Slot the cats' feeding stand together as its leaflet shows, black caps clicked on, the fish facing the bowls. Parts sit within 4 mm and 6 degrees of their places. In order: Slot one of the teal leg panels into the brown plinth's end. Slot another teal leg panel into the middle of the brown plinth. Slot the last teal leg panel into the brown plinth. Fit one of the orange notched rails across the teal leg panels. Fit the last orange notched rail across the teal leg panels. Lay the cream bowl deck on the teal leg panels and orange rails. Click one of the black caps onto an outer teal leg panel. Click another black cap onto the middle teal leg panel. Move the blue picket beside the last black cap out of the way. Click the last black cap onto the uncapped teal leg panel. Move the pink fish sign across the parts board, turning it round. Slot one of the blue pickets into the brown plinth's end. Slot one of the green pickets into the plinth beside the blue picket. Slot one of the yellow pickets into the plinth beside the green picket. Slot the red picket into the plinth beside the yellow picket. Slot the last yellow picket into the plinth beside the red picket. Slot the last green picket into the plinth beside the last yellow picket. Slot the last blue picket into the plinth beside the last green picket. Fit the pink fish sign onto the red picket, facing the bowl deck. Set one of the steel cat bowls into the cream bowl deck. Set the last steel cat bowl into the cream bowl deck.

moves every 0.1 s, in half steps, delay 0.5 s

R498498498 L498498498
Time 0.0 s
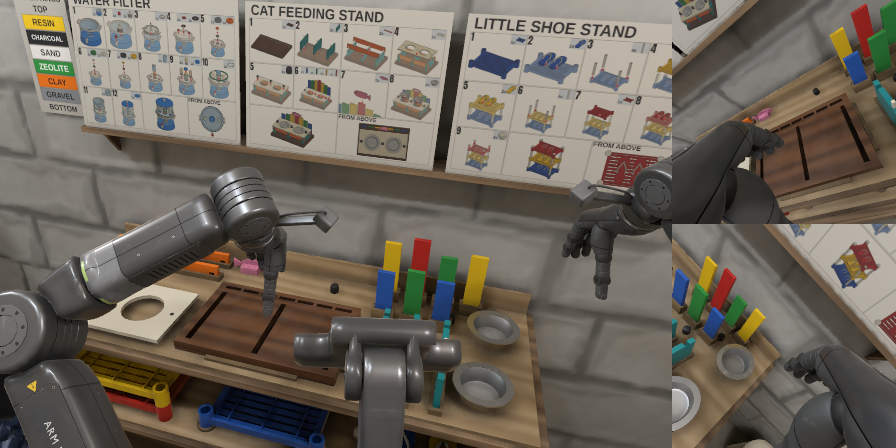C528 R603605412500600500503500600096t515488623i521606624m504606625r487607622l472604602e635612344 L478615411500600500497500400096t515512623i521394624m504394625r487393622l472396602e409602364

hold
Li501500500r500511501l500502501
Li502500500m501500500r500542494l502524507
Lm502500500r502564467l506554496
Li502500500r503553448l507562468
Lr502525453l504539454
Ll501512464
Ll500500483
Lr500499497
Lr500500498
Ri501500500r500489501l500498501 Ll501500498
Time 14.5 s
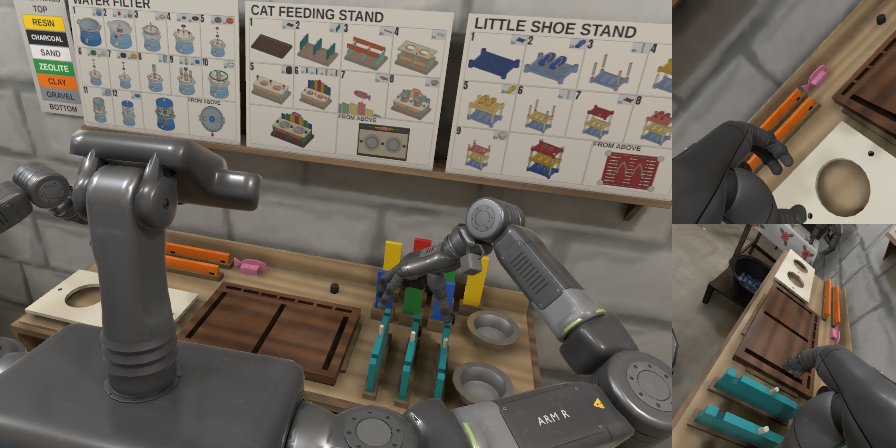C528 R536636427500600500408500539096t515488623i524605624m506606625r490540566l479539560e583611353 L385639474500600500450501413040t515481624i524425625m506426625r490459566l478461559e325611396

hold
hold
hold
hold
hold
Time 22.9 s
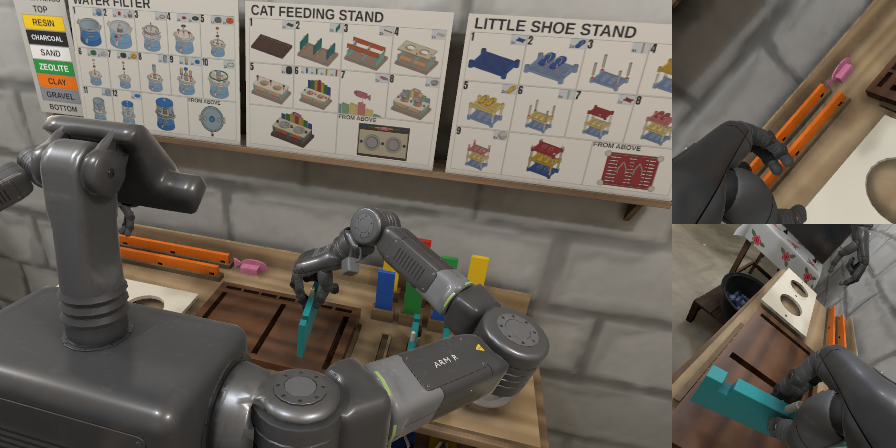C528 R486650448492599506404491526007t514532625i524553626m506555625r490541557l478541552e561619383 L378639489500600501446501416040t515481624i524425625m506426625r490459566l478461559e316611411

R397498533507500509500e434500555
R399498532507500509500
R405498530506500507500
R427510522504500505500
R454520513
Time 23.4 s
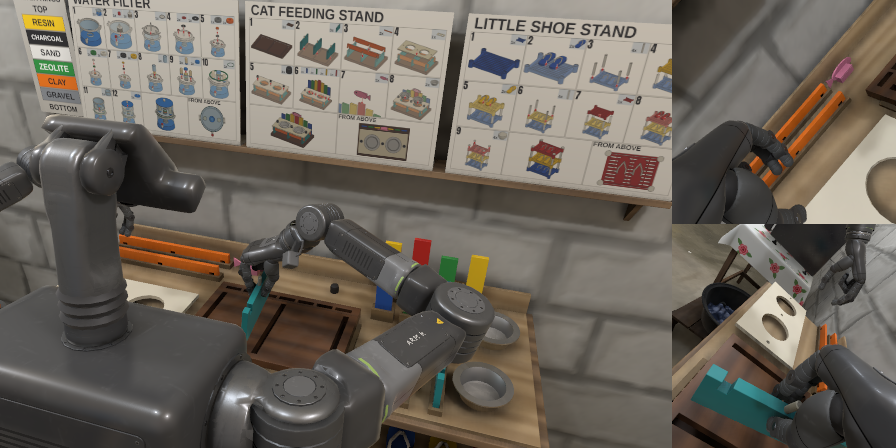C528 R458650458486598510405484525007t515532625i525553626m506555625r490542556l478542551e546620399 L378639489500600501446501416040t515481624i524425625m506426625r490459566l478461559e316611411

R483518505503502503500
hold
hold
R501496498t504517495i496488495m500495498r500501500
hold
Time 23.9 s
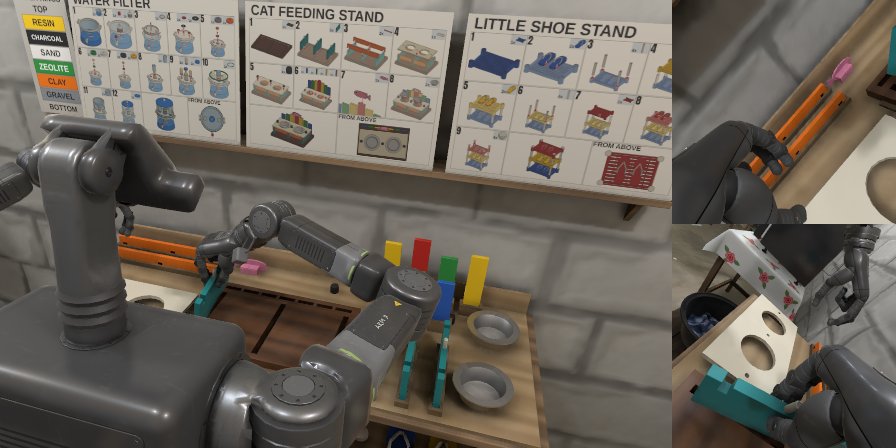C528 R436652465481597513405479524007t515532625i525553626m506555625r490542556l478542551e531622409 L378639489500600501446501416040t515481624i524425625m506426625r490459566l478461559e316611411

R499496498498504501500
R499494498497510503500
R499500498497512503500
R499510498
R501516498498502501500
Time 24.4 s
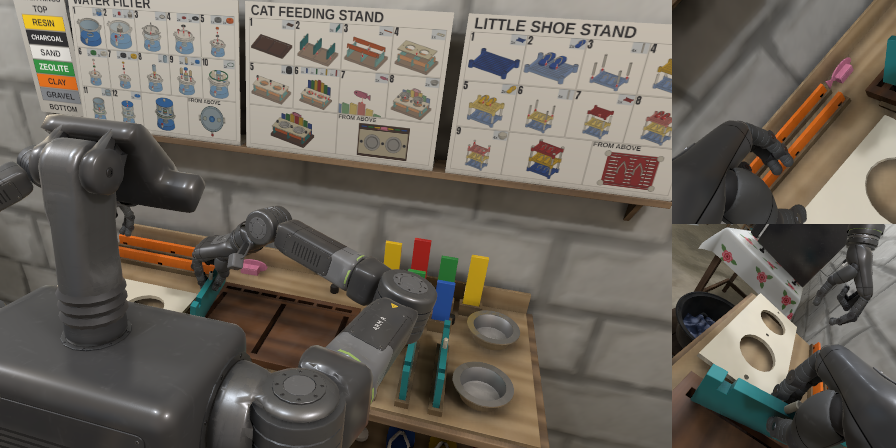C528 R436653465480597514406477525007t515532625i524553626m506555625r490542556l478542551e531623409 L378639489500600501446501416040t515481624i524425625m506426625r490459566l478461559e316611411

R501510498
R503504497
R507500496
hold
R505498495499500496500
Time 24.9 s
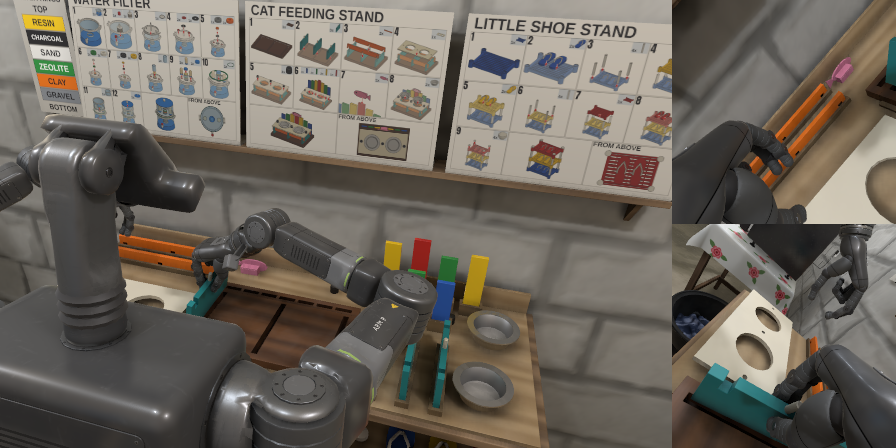C528 R435655465480597513408477532007t515532625i523553626m506555625r490543556l478542551e531624409 L378639489500600501446501416040t515481624i524425625m506426625r490459566l478461559e316611411

R499498496497502490500e491478511
R489500497495502483500
R481502499494502477500
R477504500491502475500
R482506501490502480500
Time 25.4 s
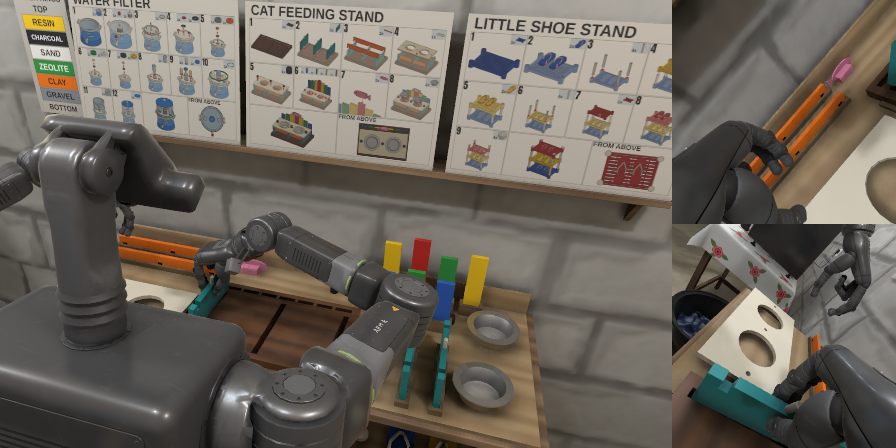C528 R436656465481597512408478532007t515532625i523553626m506555625r490543556l478542551e531624409 L378639489500600501446501416040t515481624i524425625m506426625r490459566l478461559e316611411

R488504503489500489500
R497504505489500497500
R501504504490500501500
R503506503494500502500
R501510504
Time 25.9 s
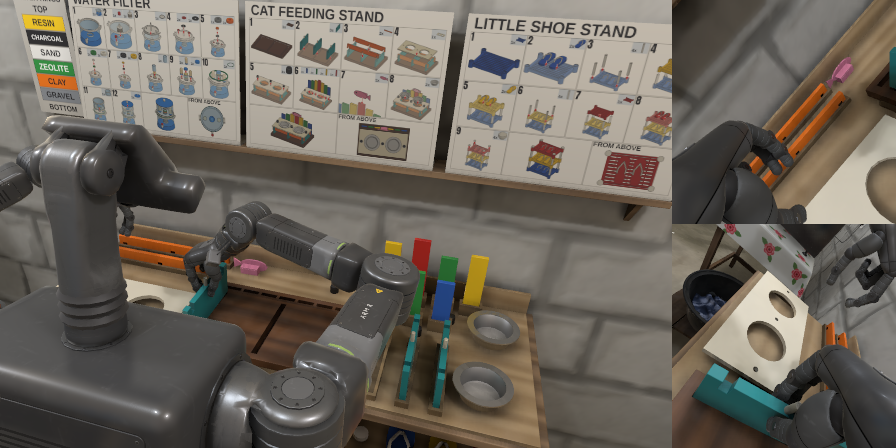C528 R432658465498600506406496534007t515532625i523553626m506555625r490543556l478542551e522616414 L378639489500600501446501416040t515481624i524425625m506426625r490459566l478461559e316611411

R501510502
R502510499
hold
hold
hold
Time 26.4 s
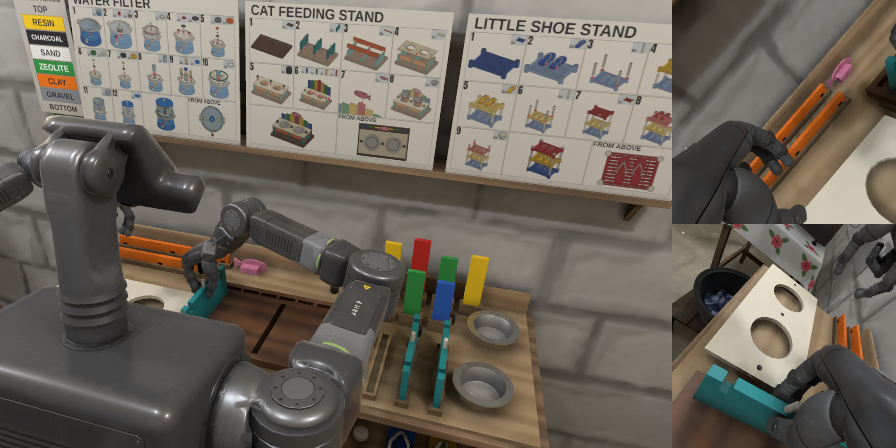C528 R432660466499600499406500534007t515532625i523553626m506555625r490543556l478542551e519618415 L378639489500600501446501416040t515481624i524425625m506426625r490459566l478461559e316611411

Rt505516495m500496498
hold
Rt503508498i499494498m500498499
Rt499500500i500499500m499500500
R501496498t500499500i500501500m500501500
Rt500499500i499502500m500502500
R501486498t500498500i500504500m500502500
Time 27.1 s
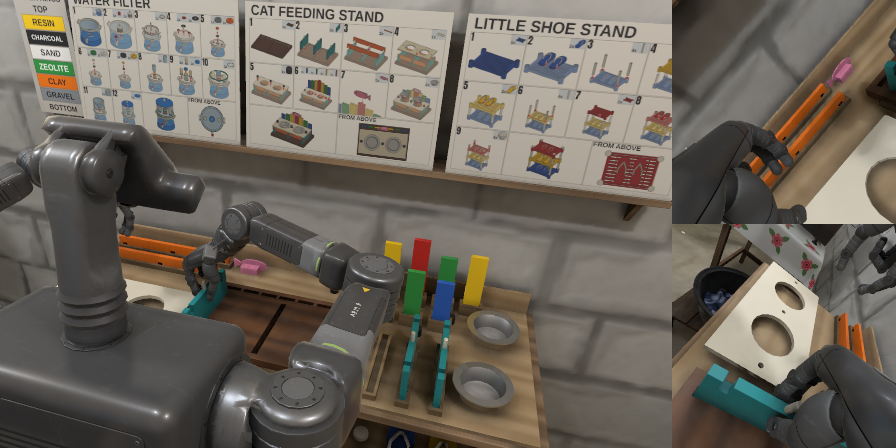C528 R432661466499600499406500534009t515531625i524554627m506556626r490543556l478542551e519619415 L378639489500600501446501416040t515481624i524425625m506426625r490459566l478461559e316611411

R501470498t500498500i500503500m500503500
R503444497t500493499i500513500m500508500r500500503l501498502e499466502
R507416496t500492499i500515500m500511500r500499504l500499502e501452502
R524404489t500495500i500511499r500498507l500499504e513450496
R549408480t500499500i500504499l500499503e536458486
R574422473t501502500r500500504l501498504e556466476
R589438469500498500500r500500502l501498503e568478469
R599460467r500500502l501499504e571490464
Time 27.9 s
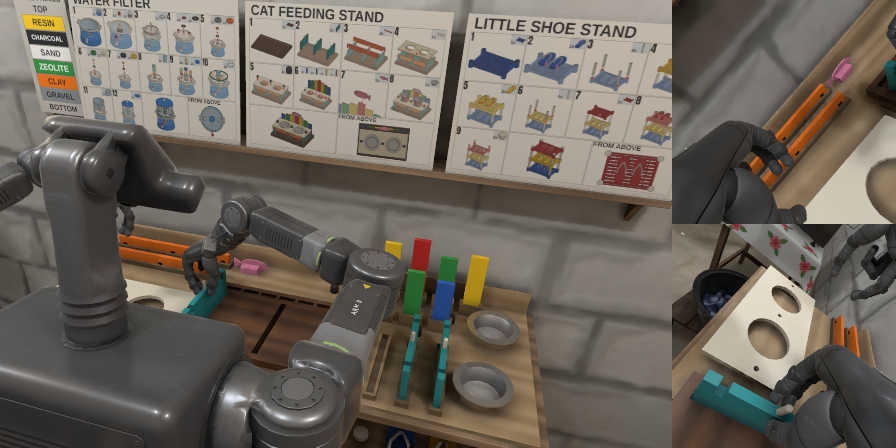C528 R432654467499600499406500534021t515526625i523562627m506562626r490542557l478541552e519612415 L378639489500600501446501416040t515481624i524425625m506426625r490459566l478461559e316611411

R604478465498496501500l500500502e577502454
R606490463r500500501l500500502
R606496463500498500500r500499501
R606500463499498498500
R608500464
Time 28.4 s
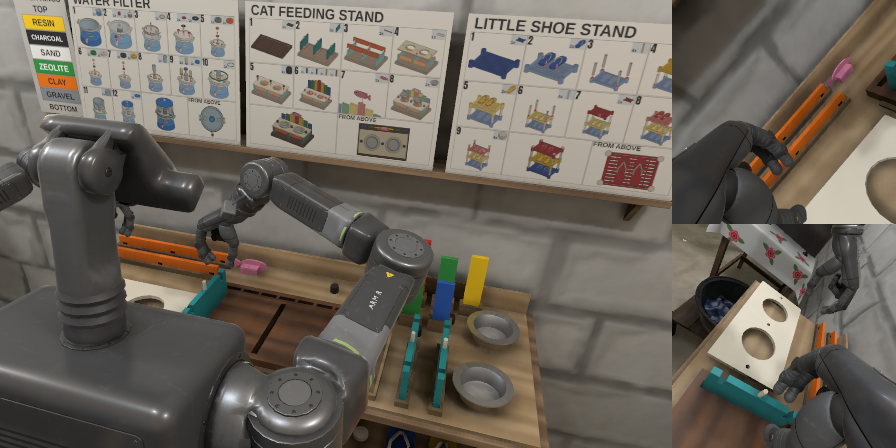C528 R448634461499600499406499533030t515524624i523570626m506569626r490541564l479539557e534605409 L379639489500600500446501416040t515481624i524425625m506426625r490459566l478461559e316611411

R606498464500498500500e561506434
R608498462500498500500
R606498463
R608500462499498498500
R606498464499496498500
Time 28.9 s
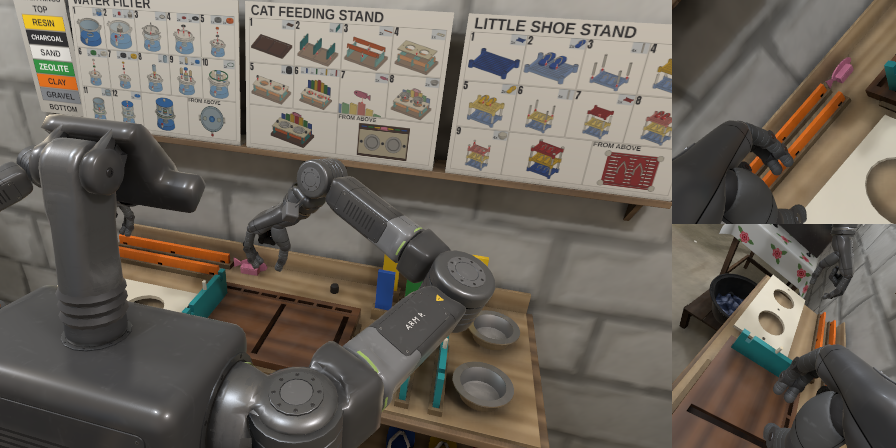C528 R475632452499600499405500532030t515524624i523570626m506569626r490540566l478539560e553609394 L378639489500600501446501416040t515481624i524425625m506426625r490459566l478461559e316611411

R606498464e532500437
R606502464e529500438
R604510463500498500500e526504435
R598528465e521510440
R591550469e516516446
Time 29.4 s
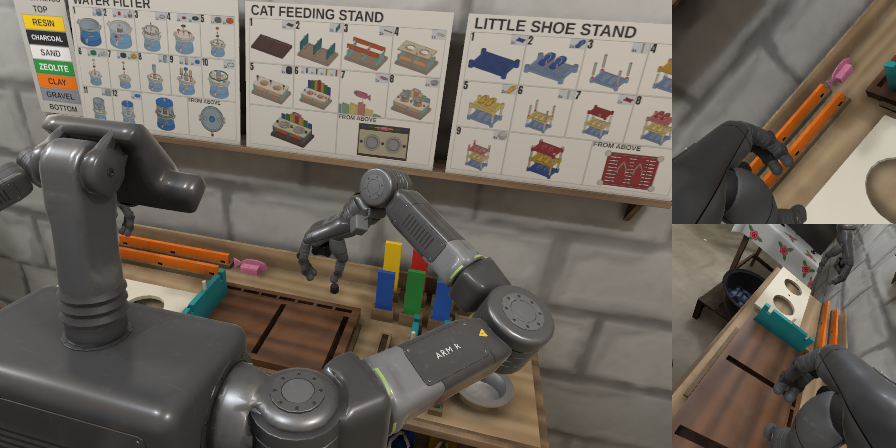C528 R503632443500600500405500530030t515524624i523570626m506569626r490540566l478539560e566611376 L378639489500600501446501416040t515481624i524425625m506426625r490459566l478461559e316611411

R576568475e512520453
R563576479500498500500e508518461
R543574484
R524562489
R509542493
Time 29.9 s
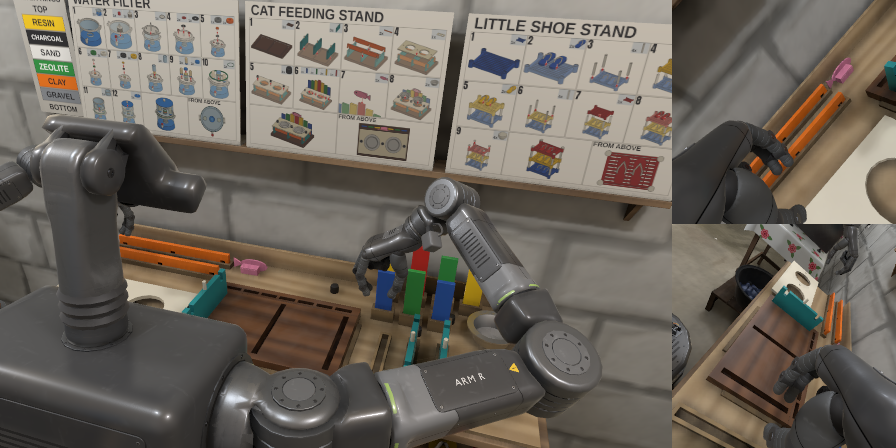C528 R529637434500600500404499528030t515524624i523570626m506569626r490540566l478539560e572613359 L379639489500600501446501416040t515481624i524425625m506426625r490459566l478461559e316611411

R501520498499500498500
hold
hold
hold
hold
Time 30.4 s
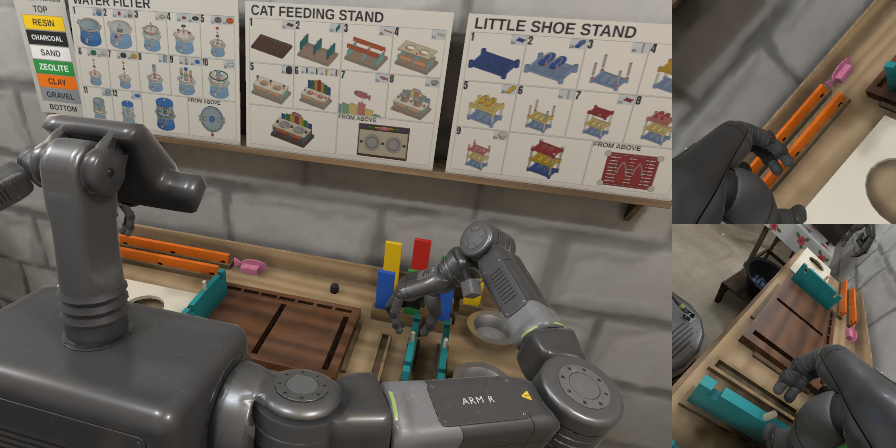C528 R541655431499600500404499527030t515524624i523570626m506569626r490540566l478539560e573617352 L379639489500600501446501416040t515481624i524425625m506426625r490459566l478461559e316611411

R501512498t500503500i500496500m500496500
R499526498t500505500i500494500m500494500
R499534498i500494500
R499530498t500505500i500494500m500494500
R499518498502500499500t500504500i500494500m500494500
Rt500504500i500494500m500494500
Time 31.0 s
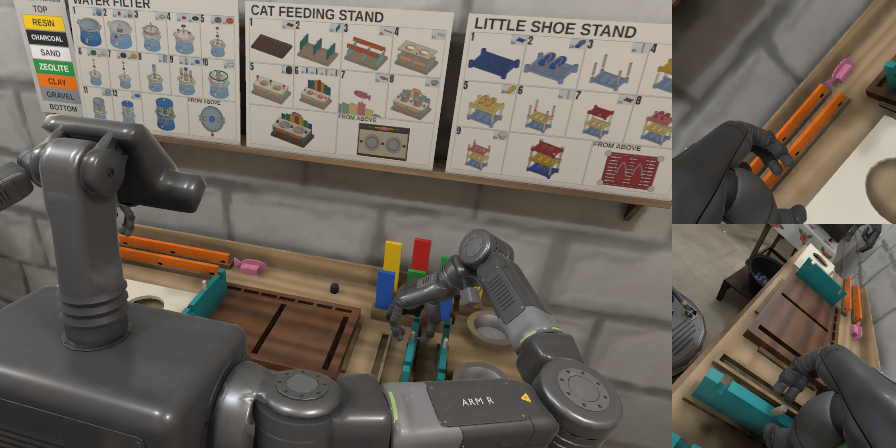C528 R541656431500600500404500527030t515524624i523570626m506569626r490540566l478539560e573618352 L379639489500600501446501416040t515481624i524425625m506426625r490459566l478461559e316611411

Rt499504500i500494500m500494500
Rt499505500i500494500m500494500
Rt500500499i500493499m500499499
Rt500505498i500497498m500497498
Rt501511497i499496498m500496497r500501498l501501498
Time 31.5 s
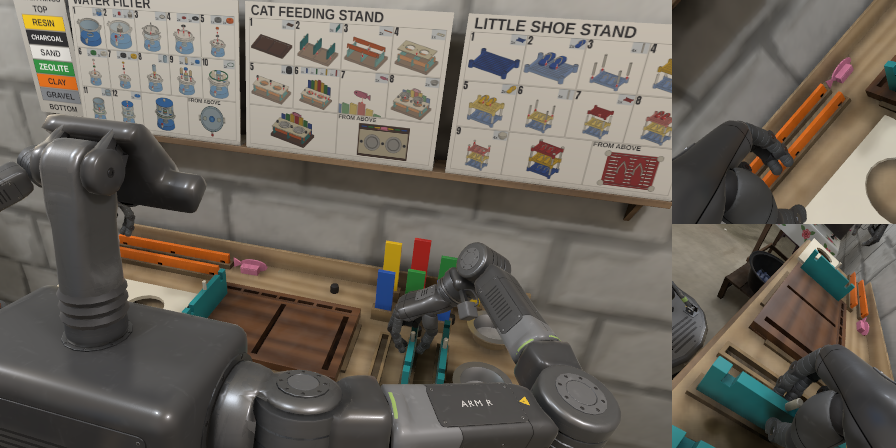C528 R541663431500600500404500527013t516531624i523560626m506559626r490540566l478539560e573619351 L379639489500600501446501416040t515481624i524425625m506426625r490459566l478461559e316611411

Rt501518495i498495498m500493497r500500497
Ri498494498l501501497
R499488498i498492497m499492496r500500497
R499472498r500500497l500500498
R498452499l500500498
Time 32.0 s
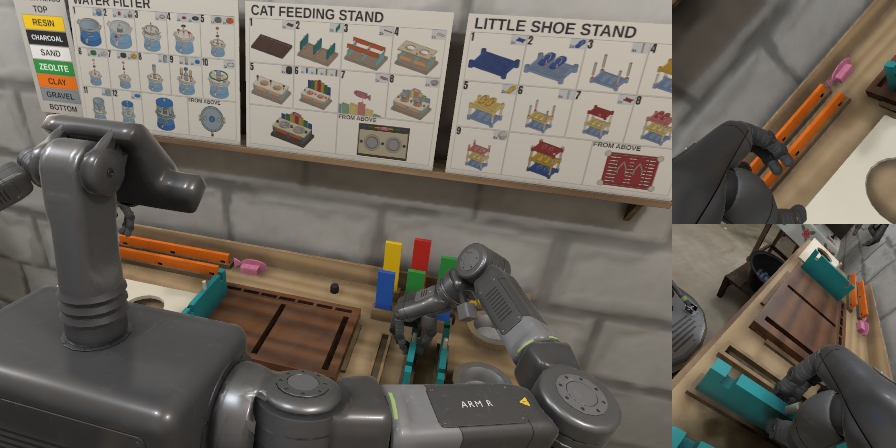C528 R541663431500600500404500527009t515531624i524555626m506556625r490540566l478539560e573619351 L379639489500600501446501416040t515481624i524425625m506426625r490459566l478461559e316611411

R496438499r500500497l500500498
R475442507501500502500
R439458519504500505500t502515495r500501497l500501498e495492528
R409478529506498507500e493498535
R397490533507498509500e489506544
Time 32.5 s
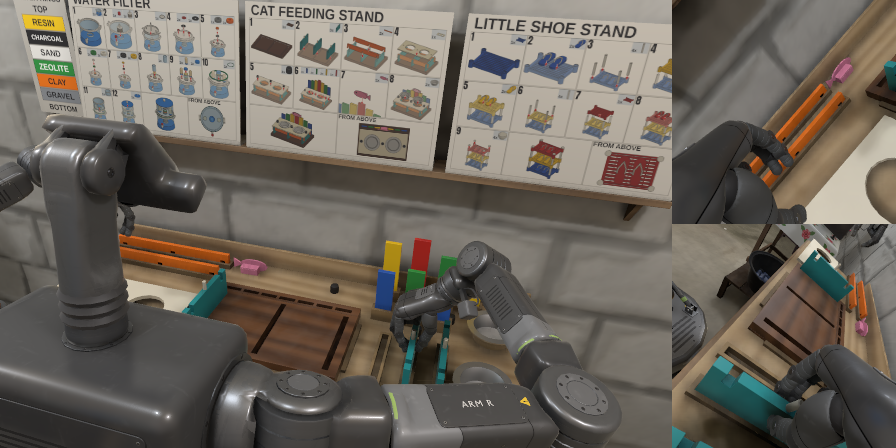C528 R541660431500600501404500527007t515534624i523556626m506556625r490540562l479540556e573618351 L379639489500600501446501416040t515481624i524425625m506426625r490459566l478461559e316611411

R393496534507500509500r500501498l500501498e485512550
R394498536507500511500e483512550
R395496533507500511500
R395498533507500509500r500501499
R395498533507500509500
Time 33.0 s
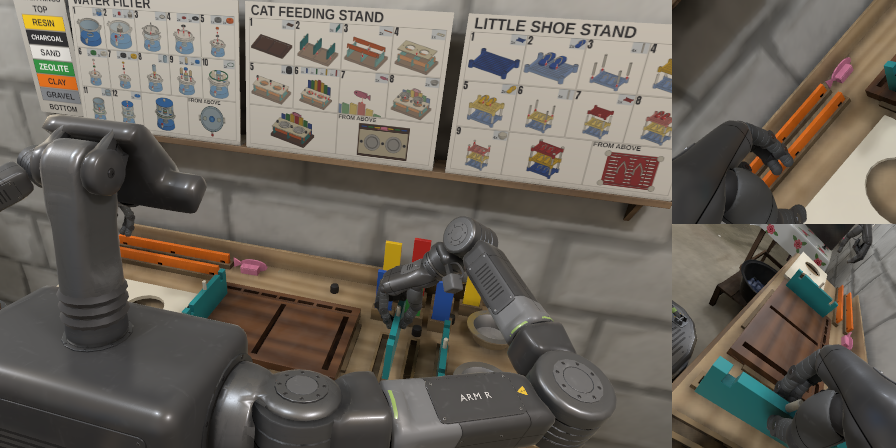C528 R528650435497600503404496527007t515534624i523556626m506556625r490541558l478541553e572617359 L379639489500600501446501416040t515481624i524425625m506426625r490459566l478461559e316611411

R396498535507500511500
R396498535509500510500e463508562
R396498535508500508500e461504561
R412504528506500507500
R439518519504500507500
